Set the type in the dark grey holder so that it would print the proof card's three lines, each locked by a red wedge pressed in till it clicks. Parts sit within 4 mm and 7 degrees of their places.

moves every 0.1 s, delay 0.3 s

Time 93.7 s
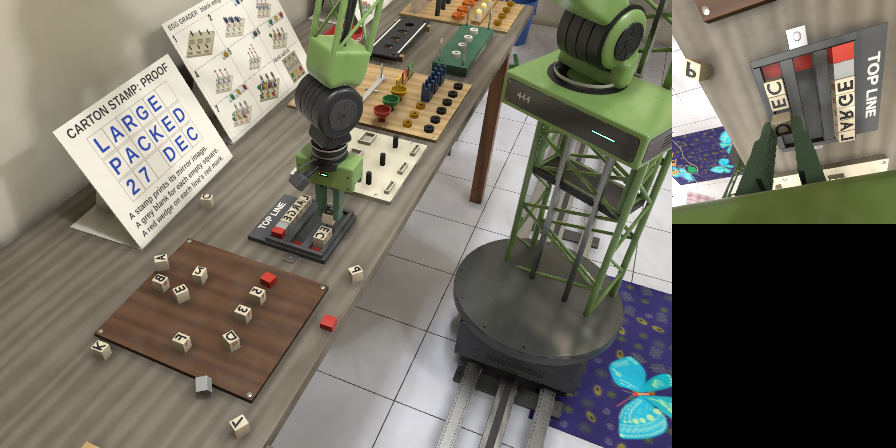C540 R496692476500600500409500542021e528520496

R500510499
R500506499
R500502500
hold
hold
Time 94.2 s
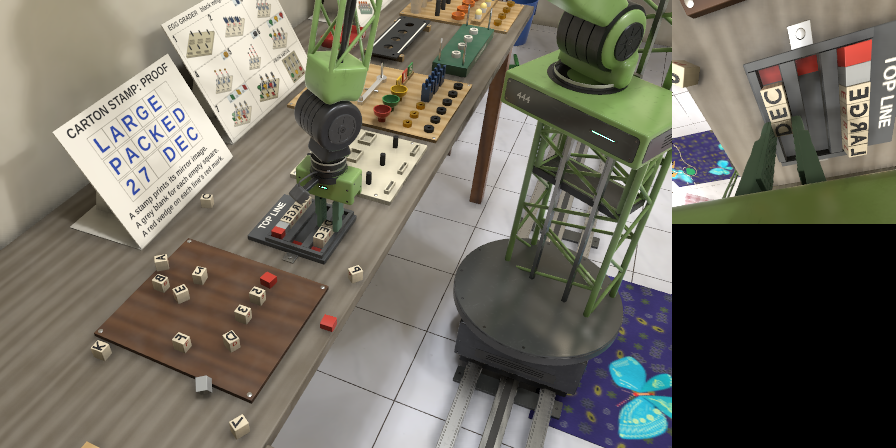C540 R496698476500600500409500542021e524524493

R500500500500500501510
R500500500500500501509
R500500500500500500500
hold
hold
hold
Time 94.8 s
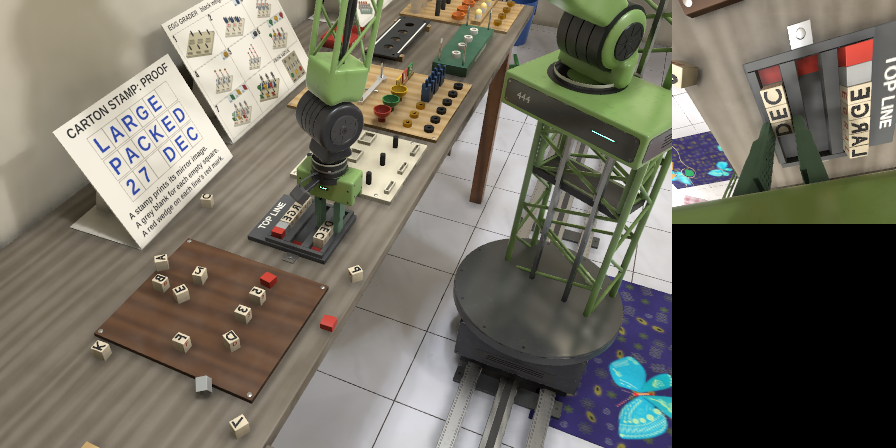C540 R496698476499600500409499542030e525524493

R500494500
R500488499
R498480497
R495477492500502500500
R489479480500504500500
R482485467500506500500
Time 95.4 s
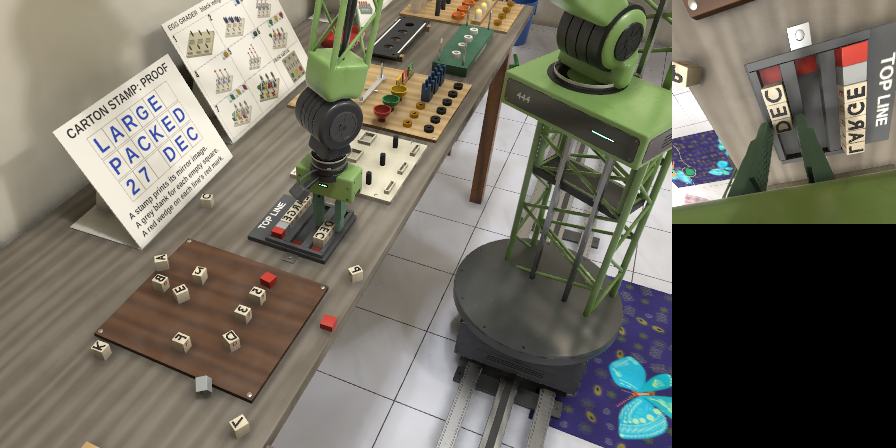C540 R496695476500600500409500542030e526522494

R475491456500508500500
R472494451500509500500
R471497449500510500500
R471499448500510500500
R471500447500510500500
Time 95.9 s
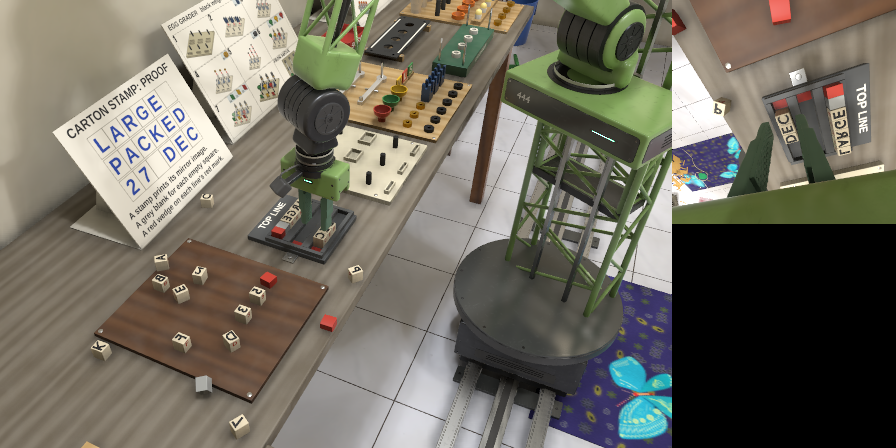C540 R488686462500600500413500550030e531519491

R471500447499510500500
R470503448499510500500
R470506449499510501500
R472509450500509501500
R475510454500509501500
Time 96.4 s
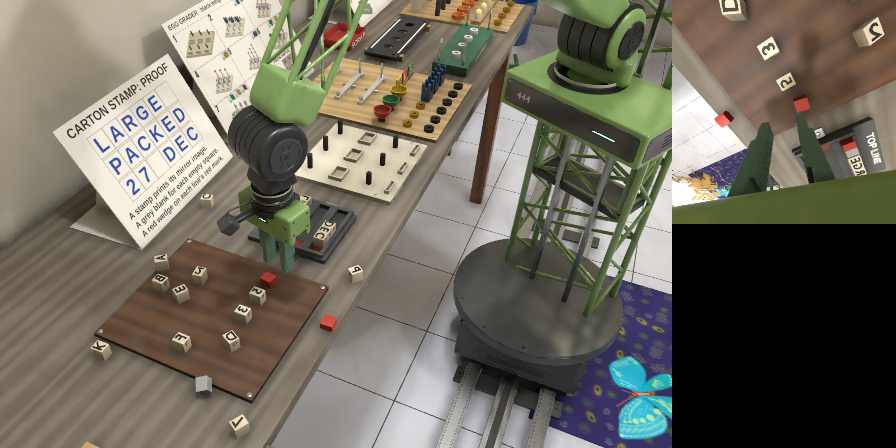C540 R473685434500600501424500565030e529531478

R480510466499507500500
R488507478499504500500
R494503490
R498501496
hold
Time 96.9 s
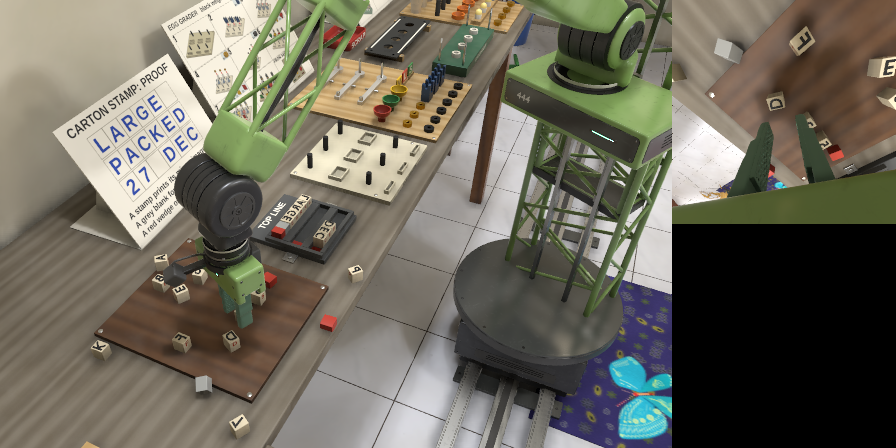C540 R459689409501600500436500577030e524550465

hold
hold
hold
hold
R500504500
R500509501
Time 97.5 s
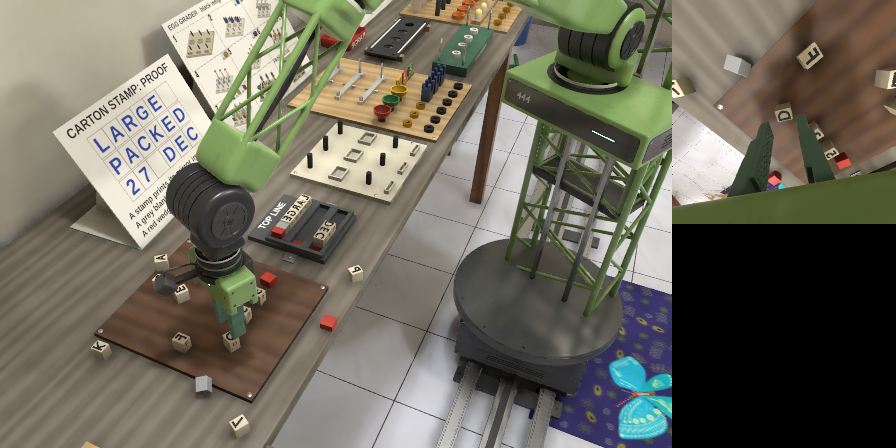C540 R458690407500600500436500577030e524551465

R500516501
R500519500500499500500
R500517500
R500511500
R500504500
hold
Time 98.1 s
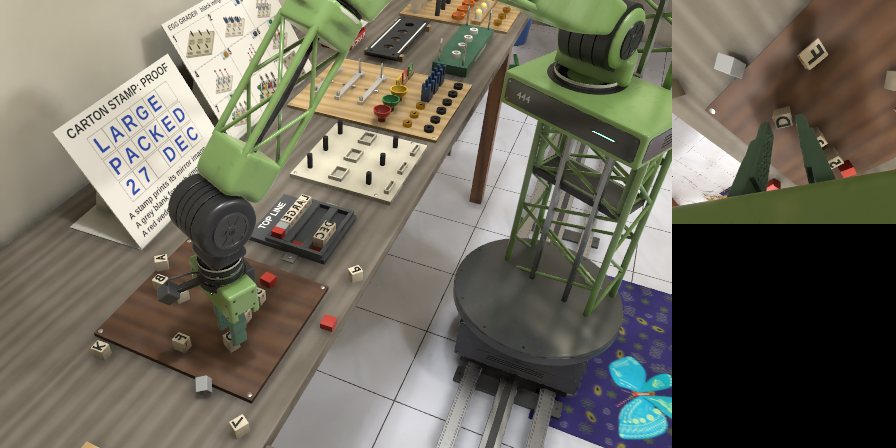C540 R458696408500600500436500577030e522554463

R500501500500500500481
hold
hold
hold
hold
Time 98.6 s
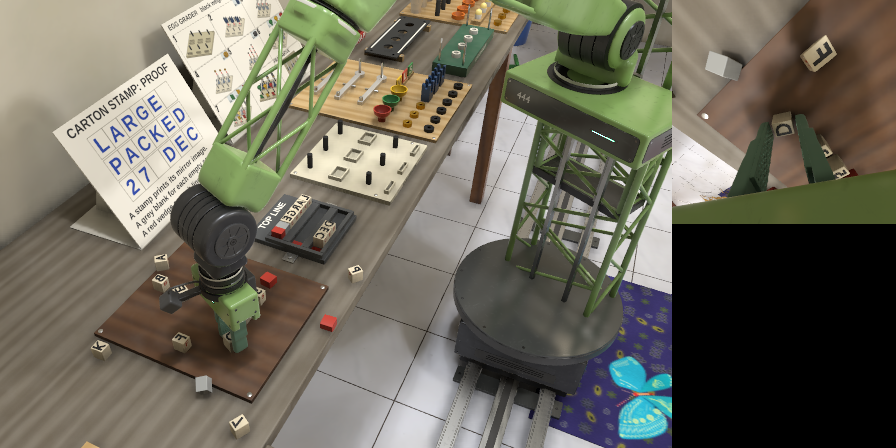C540 R458699407500600500436500577026e522556463

hold
R500494500
R500487501
R502477504
R504472510500498500500
R510472524500495500500
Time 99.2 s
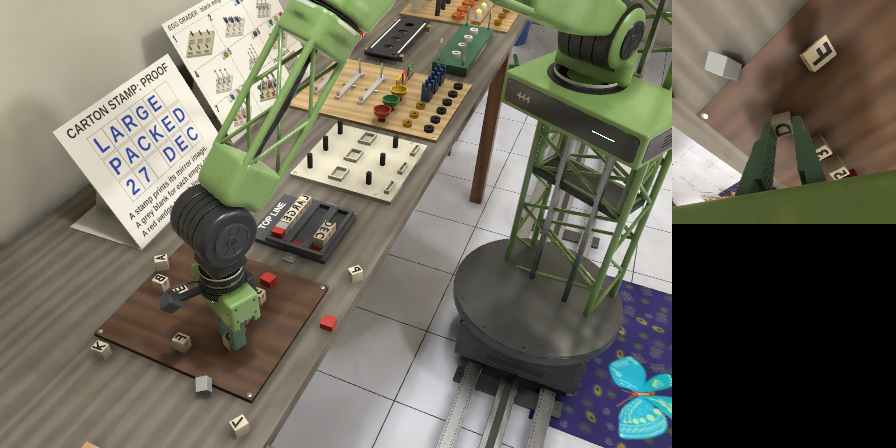C540 R458697407500600500436500577021e522555463

R515477539500492500500
R520484550500490500500
R522490556500489500500
R523495559501489500500
R524498560501488499500
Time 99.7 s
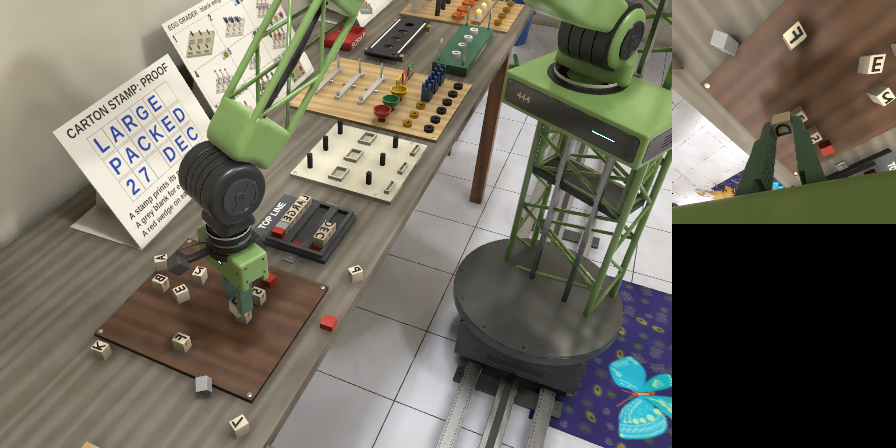C540 R463684420499600499429500571021e527537474

R524502560501488499500
R523505559501489499500
R522511555501489500500
R519516549500490500500
R515516536500493499500
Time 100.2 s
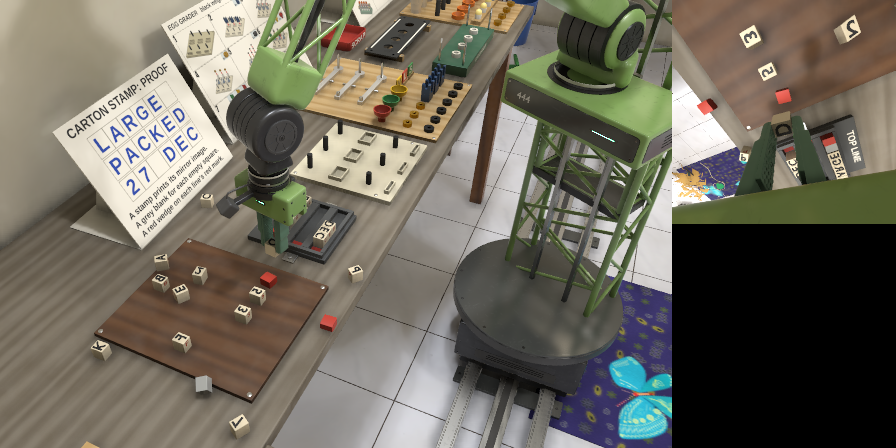C540 R475683452500600500416500554021e528523490

R509513523501496499500
R504507510501498500500
R501503503
hold
R500500500
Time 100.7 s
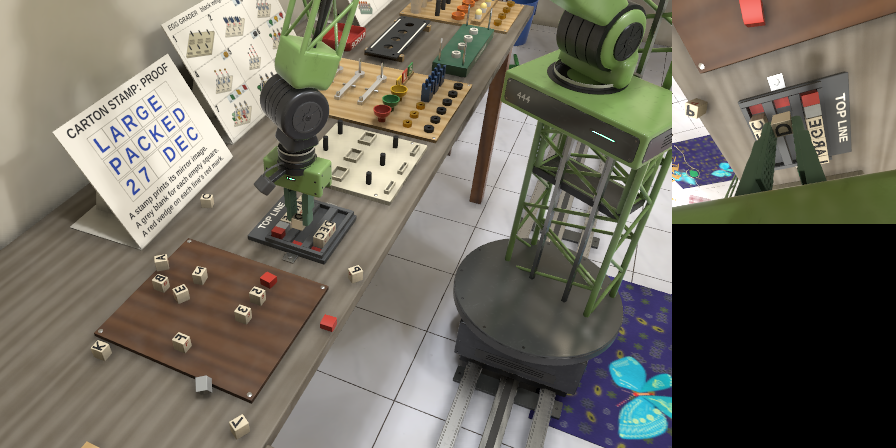C540 R483690471500600500410500543021e525522496

hold
hold
R500502500
R500505500
R500509500
R500511500
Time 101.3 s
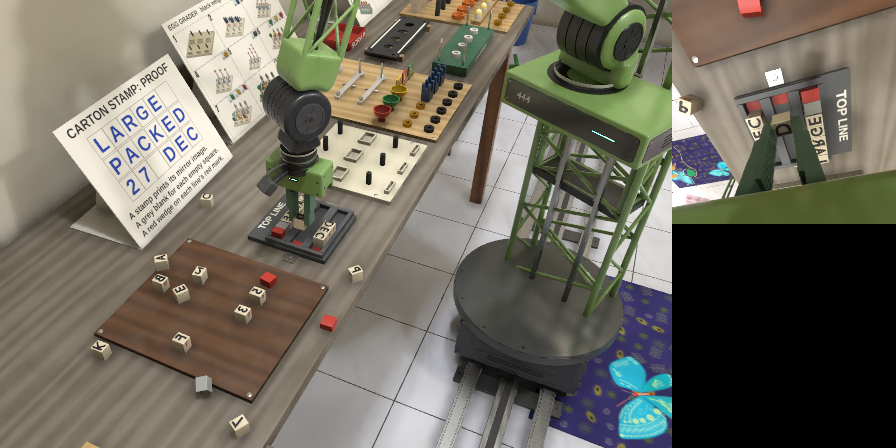C540 R483690472500600500409500542021e525522496

R500513500
R500513500
R500510500
R500506500
hold
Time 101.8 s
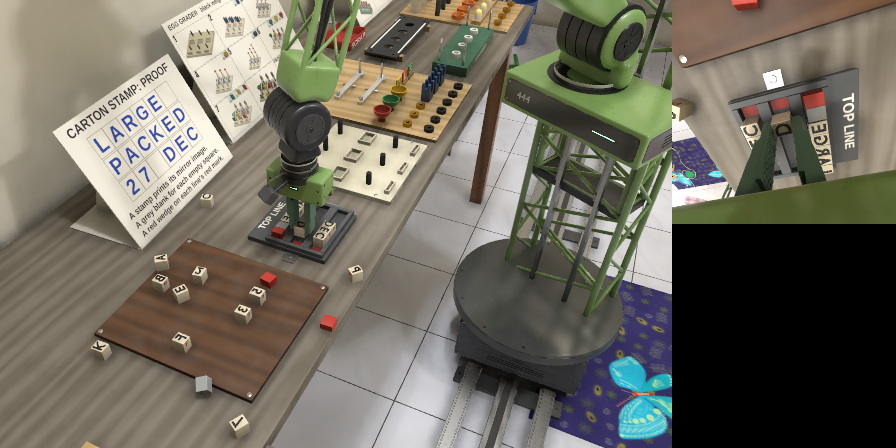C540 R483696472500600500409500542021e522526495

hold
hold
R500500500500500500510
R500500500500500500508
hold
hold
